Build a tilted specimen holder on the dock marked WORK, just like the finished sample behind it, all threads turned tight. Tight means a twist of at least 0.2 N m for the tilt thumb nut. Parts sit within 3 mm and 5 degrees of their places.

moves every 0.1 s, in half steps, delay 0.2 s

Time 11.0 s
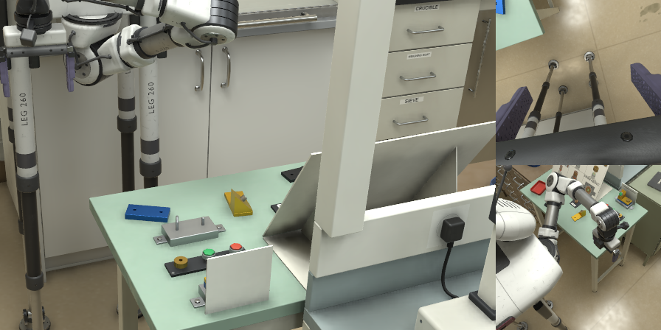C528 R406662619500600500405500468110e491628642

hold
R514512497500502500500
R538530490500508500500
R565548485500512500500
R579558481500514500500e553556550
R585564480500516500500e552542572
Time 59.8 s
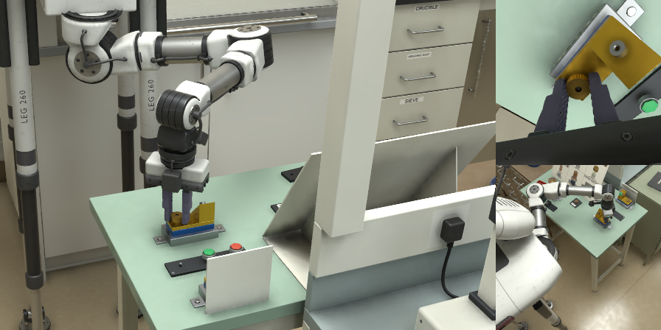C528 R476711584500600500594500467024e510654668

R500502500500612500500e502524495
R500502500502612499500
R500502500502612499500
R500502500501614502500
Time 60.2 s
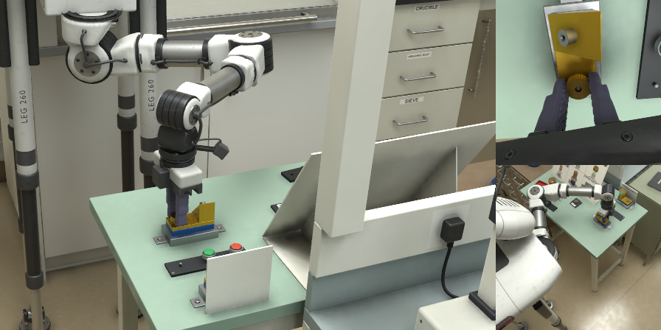C528 R476711584500600500544500410024e511657668

R500502500501614502500
R500502500503612501500
R500502500502612499500
R500502500500614500500
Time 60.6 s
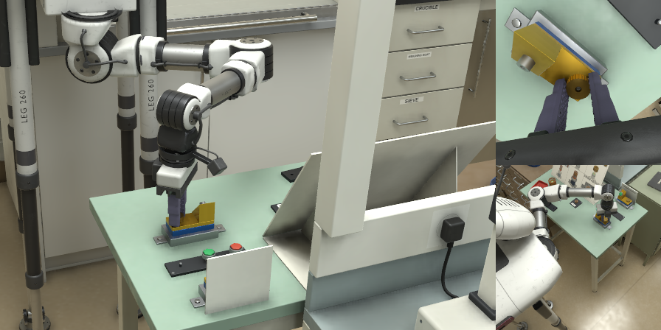C528 R476711584500600500467500405024e511660668

R498500501500614500500e501520497
R500500500500612500500
R500500500500614500500
R500500500501608502510
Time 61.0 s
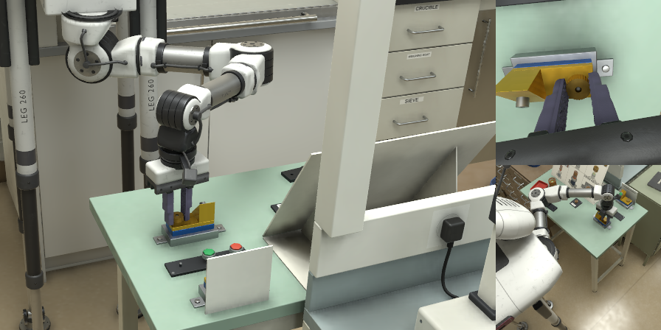C528 R476711584500600500415500447024e511663667

R500500500502570499509
R499500498500530500500
hold
R500500500500500500500
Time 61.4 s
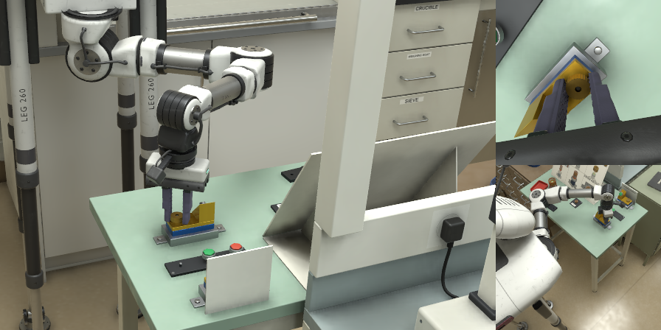C528 R476711584500600500402500521025e511664667

hold
hold
hold
hold
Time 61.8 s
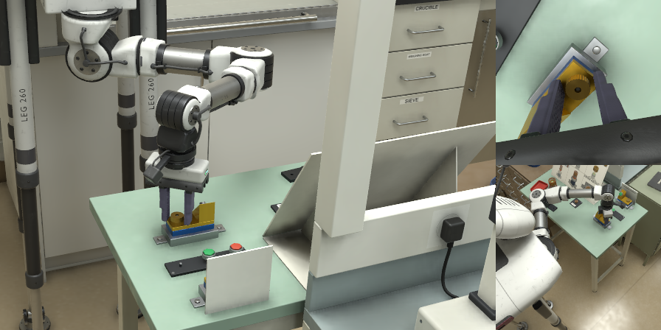C528 R476711584500600500403500524034e511664667

R502474499500496500500
R507452492500492500510
R525450470500482500500
R543468446500474500500
R556484432500468500500
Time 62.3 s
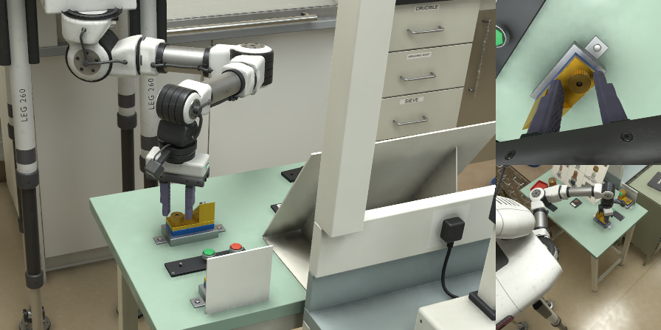C528 R477706584500600500402500522034e511662667

R559498428500468500500
R555516435499470498500
R545534445499472498500
R527542467499478498500
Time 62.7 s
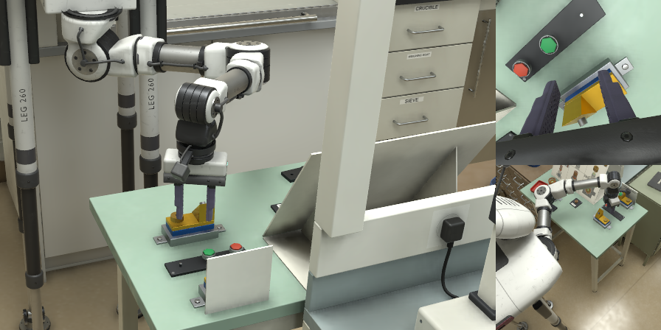C528 R486702572500600500400500502044e508658658

R512540484499484498500
R503526496
R500512500500496500500
hold
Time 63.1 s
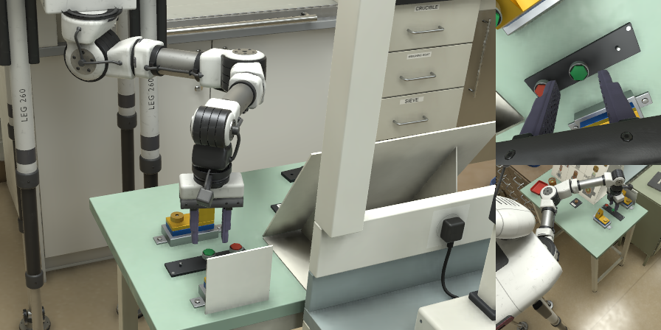C528 R493709564500600500401500486044e507661652

hold
hold
R498518501500502500493
R498534501
R498536501
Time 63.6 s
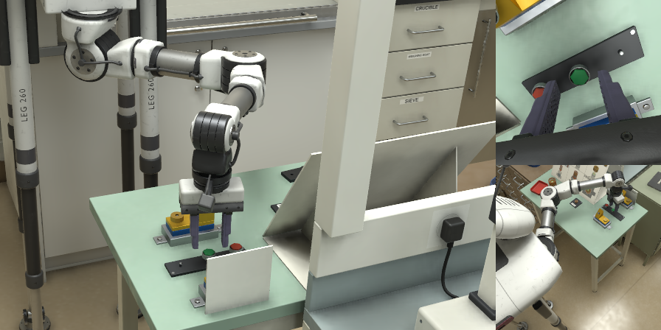C528 R493710564500600500401500484044e507662653

R500524500
R500512500
hold
hold
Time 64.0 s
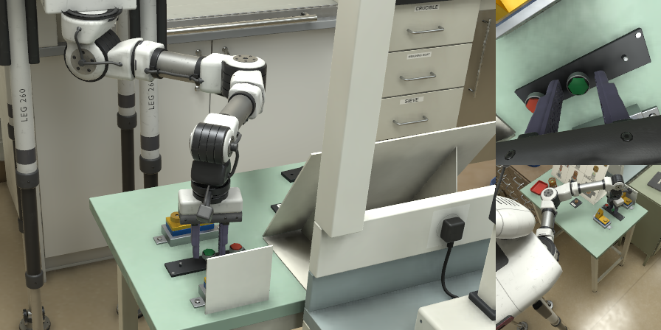C528 R492716564500600500401500485037e507665653

R500498500498500501481
hold
R500500500
hold
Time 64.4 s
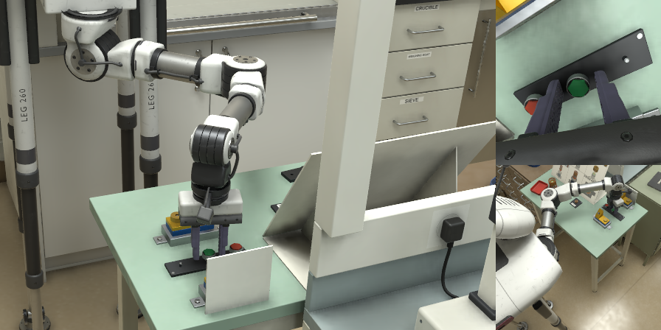C528 R492716564500600500401500485037e507665653

hold
hold
R500500500500500500492
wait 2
R500472500496500497500
R500442500490500494500
R499418510478500489500
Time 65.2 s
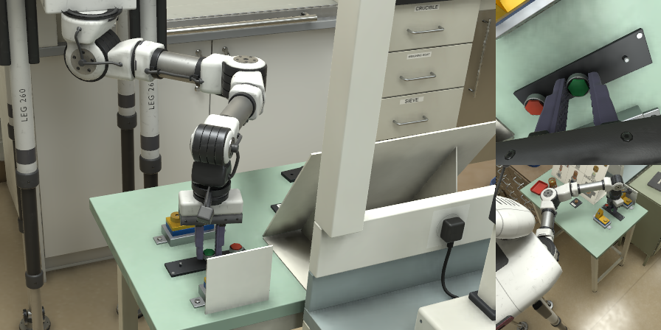C528 R492716564500600500401500485024e507665653

R495416524470500487500e518476565
R491430546464500485500
R485450563464500485500
R482472579464502485500
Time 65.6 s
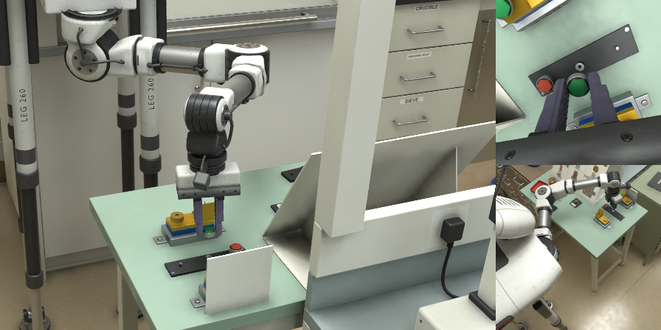C528 R492703566507599486401504484024e509659661

R478486583464502485500
R479494585464502485500
R480498584467500486500
R486510574467500486500
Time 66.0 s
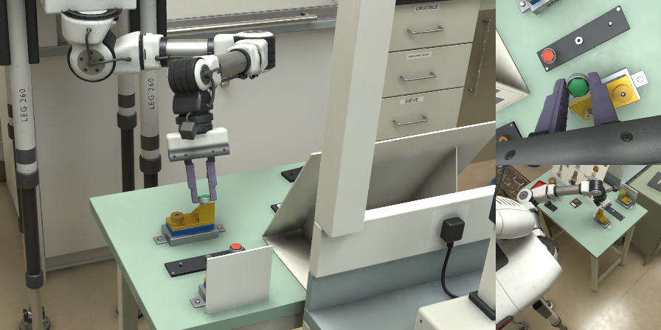C528 R489695580517591462402511483024e513661685

R492524555467500486500e475574608
R500532521473502488500e478574567
R506532490481502490500
R506522483
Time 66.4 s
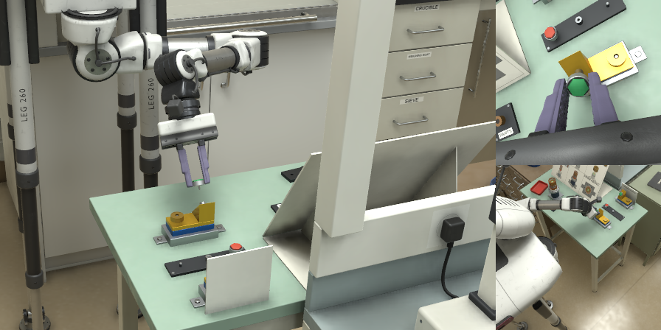C528 R486697595525577441403516480024e509671709

hold
hold
R500500500498500501500
R500500500
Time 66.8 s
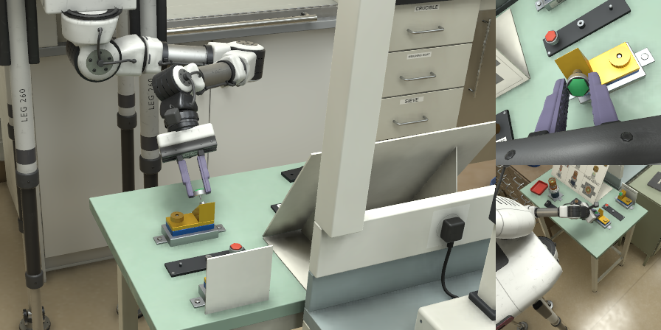C528 R487701594528571435404519479024e508678712

hold
R502500499
R504504495
R505506493
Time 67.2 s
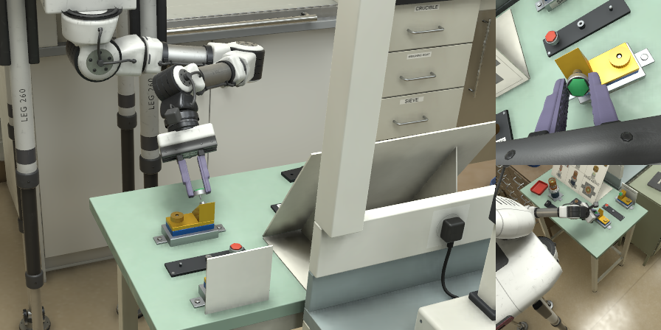C528 R487701594528570434404518479024e508679713

R503508494
R502508495
R502508495
R503510494
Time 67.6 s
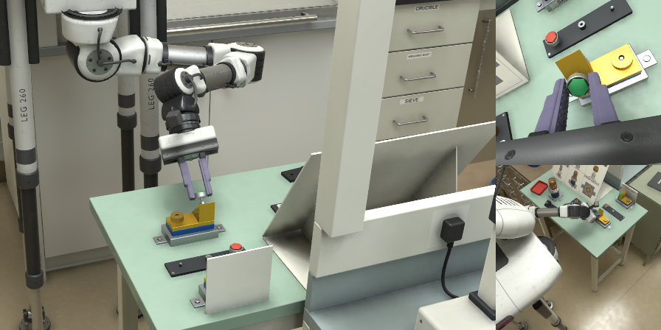C528 R487702593528570434404518479024e508679712

R503512494
R503510496
hold
hold
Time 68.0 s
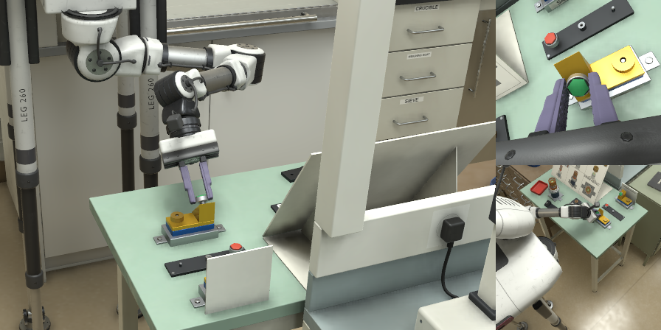C528 R488704591528570434404518479024e508680711

R502504499502500499517
hold
hold
hold
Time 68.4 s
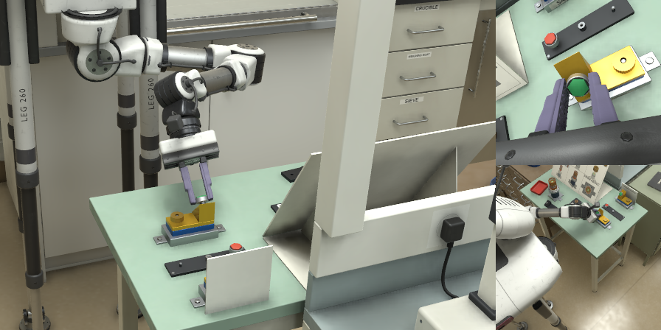C528 R488704591528570434404519479023e508680711

R500502500
hold
R496490509
R489470525
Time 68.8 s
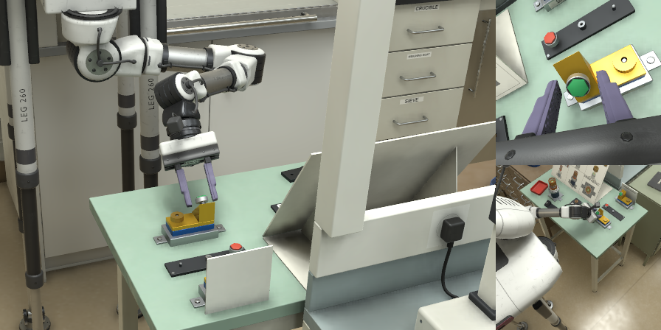C528 R488704591528570434404519479041e508680711

R485446536
R486428533e497462515
R491424521
R494432510
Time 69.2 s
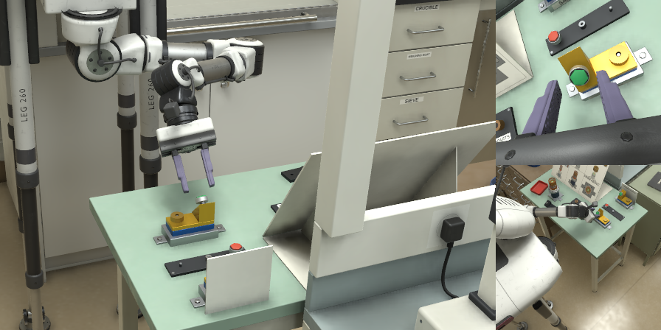C528 R486699595528570434404519479041e507677714

R497454504
R499478503
hold
hold
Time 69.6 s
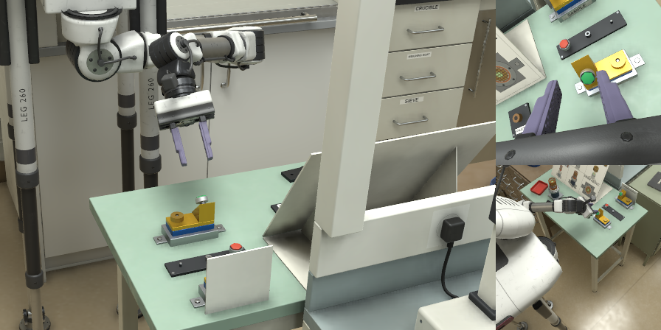C528 R485685598528570434404519479041e508669715

hold
hold
hold
hold
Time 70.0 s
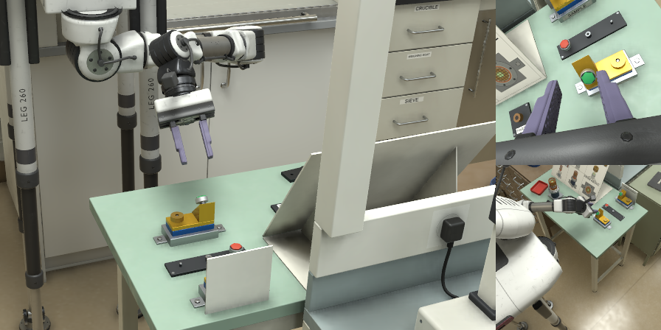C528 R485685599528570434404519479041e508669715

hold
hold
hold
hold
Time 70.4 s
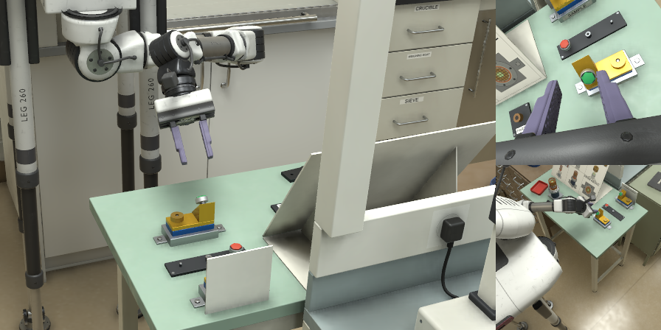C528 R485685599528570434404519479041e508669715

done
